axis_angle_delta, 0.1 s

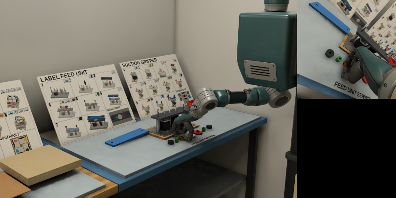R 432 -30 9, 1 0 -100, 100 -1 1, 8, tips 18 30 106, 18 63 108, 6 44 67, -10 40 59, -21 40 54. Base. Camera -529 1175 597, 67 -70 -26, -72 -69 0

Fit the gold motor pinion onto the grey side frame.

position: 0.0 0.0 0.3; rotation: -0.46 0.81 -0.37 0.1; gripper: 0.0; thumb: 0.0 0.4 -0.2; index: 0.1 -0.7 -0.3; middle: 0.0 0.0 -0.3; ring: 0.0 0.1 -0.2; little: 0.0 0.0 -0.1
base: 0.0 0.0 0.0
